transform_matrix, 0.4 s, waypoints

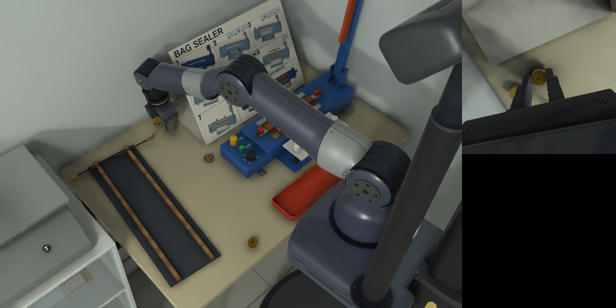R 714 39 22, -4 -15 -99, -97 23 0, 24. Base. Camera -176 714 1185, 44 -47 -76, -73 -68 0
matrix: -0.223 -0.974 -0.037 0.714 -0.963 0.226 -0.147 0.039 0.152 0.003 -0.988 0.022; gripper: 0.024
base: 0.000 0.000 0.000

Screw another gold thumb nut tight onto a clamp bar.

matrix: -0.223 -0.974 -0.035 0.711 -0.963 0.226 -0.146 0.041 0.150 0.002 -0.989 0.026; gripper: 0.000
